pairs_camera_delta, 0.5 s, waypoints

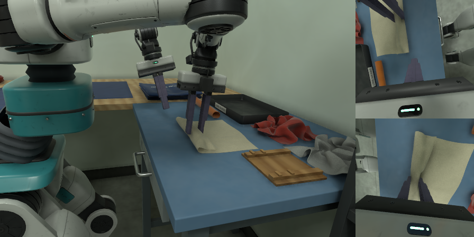R 50 33 690, -12 95 29, 96 4 28, 26. L -43 -46 833, 24 96 11, -95 26 -18, 0. Base. Camera 1087, 3 -95 -31

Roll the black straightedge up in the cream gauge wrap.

R: position x=+0 y=-3 z=-1 rotation rx=-3.8 ry=-4.4 rz=+13.4 grip=-10 | L: position x=-1 y=+10 z=-14 rotation rx=+0.8 ry=+0.9 rz=-3.0 | base forward=+0 left=+0 turn_left=+0.0
